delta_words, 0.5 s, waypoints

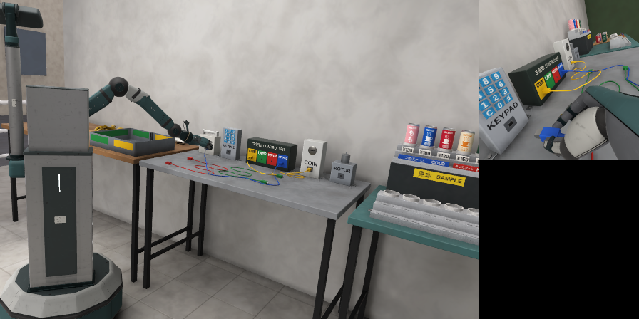R -144 405 2038, 37 54 75, 89 1 -45, 5, tips 16 33 124, 15 61 125, 7 45 63. Base. Camera 1293, 2 22 98, 100 -9 0

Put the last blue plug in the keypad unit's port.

R away 1 tipaway 0 close 5t502513496i502488496m500500500 B583496447
